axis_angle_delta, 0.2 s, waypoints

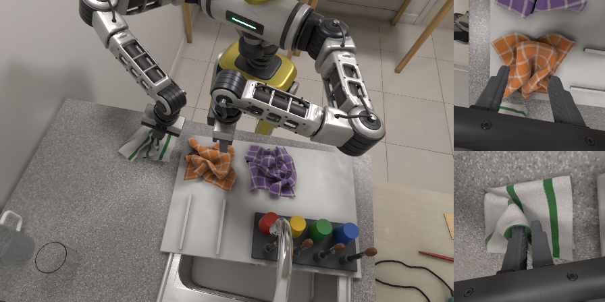R 432 -101 220, 11 -31 -94, -32 89 -33, 8. L 389 114 332, 0 0 -100, 94 34 0, 49. Base. Camera 730 299 1011, -41 -22 -89, -52 85 3

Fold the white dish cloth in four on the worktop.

right position: 0.4 -1.2 1.3; rotation: 0.94 0.34 0.00 2.1; gripper: 0.8
left position: 0.0 0.0 0.0
base: 0.0 0.0 0.0
